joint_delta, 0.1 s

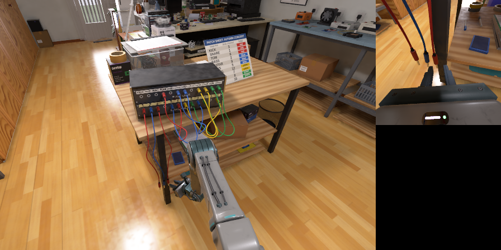R joints -1 88 -3 90 142 58 4, 643 98 355, 68 51 -53, 60 -80 0, 26. Torso joints 293. Base. Head -11 39. Camera 8 134 1316, 76 -15 -63, -19 -98 0

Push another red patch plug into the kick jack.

R494497505498511492499505 B500500500
